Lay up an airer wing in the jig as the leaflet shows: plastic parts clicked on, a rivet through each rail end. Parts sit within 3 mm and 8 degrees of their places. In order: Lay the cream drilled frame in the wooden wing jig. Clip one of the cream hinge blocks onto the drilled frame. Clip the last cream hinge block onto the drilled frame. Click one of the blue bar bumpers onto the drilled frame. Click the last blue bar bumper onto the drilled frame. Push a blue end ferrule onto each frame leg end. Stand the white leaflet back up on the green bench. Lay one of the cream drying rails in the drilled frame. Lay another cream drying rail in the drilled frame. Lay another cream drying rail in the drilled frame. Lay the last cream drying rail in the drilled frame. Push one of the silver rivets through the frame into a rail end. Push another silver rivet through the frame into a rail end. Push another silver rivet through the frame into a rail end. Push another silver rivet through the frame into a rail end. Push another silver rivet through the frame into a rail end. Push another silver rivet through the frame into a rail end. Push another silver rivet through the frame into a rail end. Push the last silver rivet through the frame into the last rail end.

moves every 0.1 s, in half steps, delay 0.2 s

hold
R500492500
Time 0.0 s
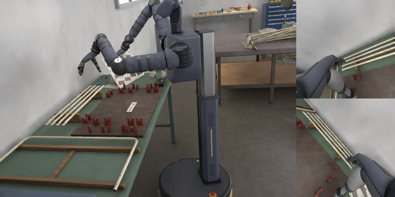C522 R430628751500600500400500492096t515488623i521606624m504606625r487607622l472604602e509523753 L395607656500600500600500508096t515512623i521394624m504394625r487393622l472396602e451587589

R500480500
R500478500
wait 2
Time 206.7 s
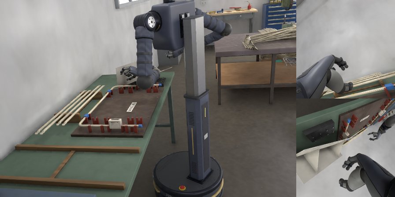C522 R533626807428500569435535432034t515522624i524571626m506572625r490540566l478540559e634579741 L444634706419550530554584506046t515484624i524422625m506422626r490460566l478461560e478619615

B506499419
B506499417
B506499416
B507499416
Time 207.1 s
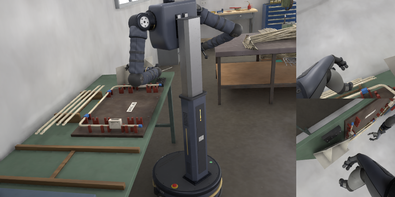C522 R567626805448500586420535451034t515522624i524571626m506572625r490540566l478540559e648579712 L455634732430550550554584492046t515484624i524422625m506422626r490460566l478461560e462619637

L500500500 B507499417
B506499419
B505499421
B506499425
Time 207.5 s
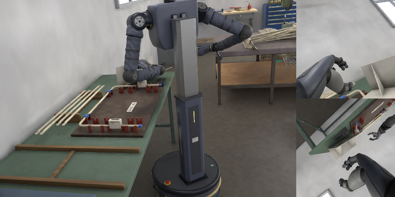C522 R594626798468500595411535470034t515522624i524571626m506572625r490540566l478540559e653579692 L468634750443550565551584480046t515484624i524422625m506422626r490460566l478461560e456619654

B506499429
B505499435
R498500502 B504499440
B504499447
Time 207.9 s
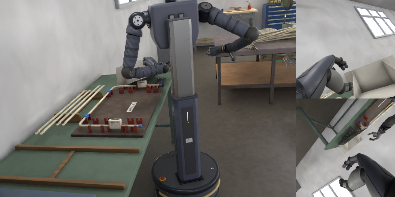C522 R620626784490500600407535491034t515522624i524571626m506572625r490540566l478540559e653579668 L486634766458550576545584469046t515484624i524422625m506422626r490460566l478461560e453619675

B503499453
B502499461
L498500500 B502499468
R498500502 B502499477
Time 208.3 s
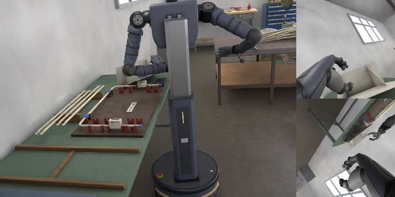C522 R636626771506500600406535506034t515522624i524571626m506572625r490540566l478540559e650579651 L501634775471550582539584462046t515484624i524422625m506422626r490460566l478461560e453619690

R498500502 B501499485
R498500502 L498500500
L498500498
hold
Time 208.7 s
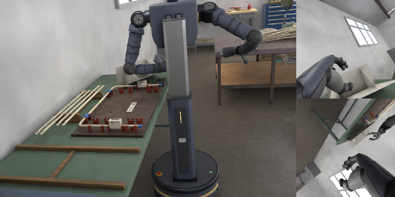C522 R642626764514500599407535513034t515522624i524571626m506572625r490540566l478540559e647579643 L508635778478550584536584459046t515484624i524422625m506422626r490460566l478461560e454619697

hold
hold
L502512500 B500500500
L502530498500498500500
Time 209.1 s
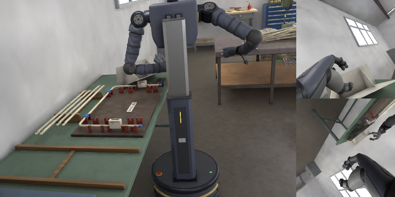C522 R642626764514500599407535513034t515522624i524571626m506572625r490540566l478540559e647579643 L508634777478550584536584459046t515484624i524422625m506422626r490460566l478461560e454619697

L504554496498496502500
L506574495
L502578500498498502500
L493572509496496502500
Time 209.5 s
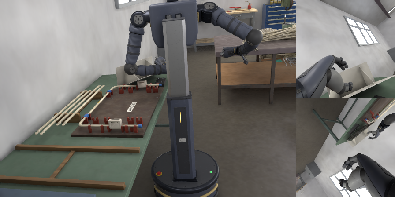C522 R642626764514500599407535513034t515522624i524571626m506572625r490540566l478540559e647579643 L508641777476550583536584460046t515484624i524422625m506422626r490460566l478461560e456620696

L482554522
L473534531
L471522531
L473518529
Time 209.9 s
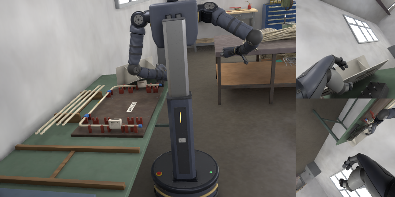C522 R642626764514500599407535513034t515522624i524571626m506572625r490540566l478540559e647579643 L507656779473551582536584459046t515484624i524422625m506422626r490460566l478461560e461622698

L477514527
L478512524
L484510516
L491506511
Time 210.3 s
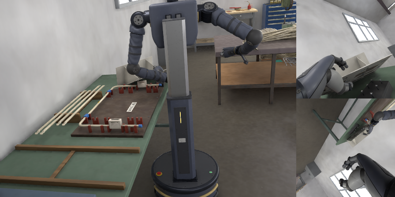C522 R642626764514500599407535513034t515522624i524571626m506572625r490540566l478540559e647579643 L501660785474551582536584459046t515484624i524422625m506422626r490460566l478461560e459621701

L496502504
L498500502
hold
hold
